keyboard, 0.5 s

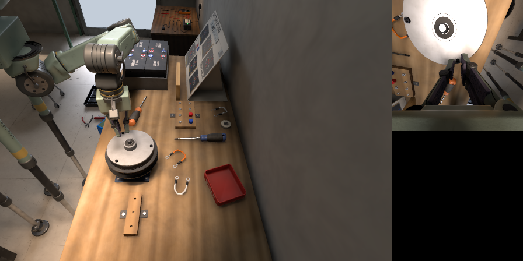R -207 518 479, 0 100 0, -97 0 -25, 14. Camera 636, 5 73 68, 100 -7 0

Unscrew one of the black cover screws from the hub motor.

> d6 s3 e64
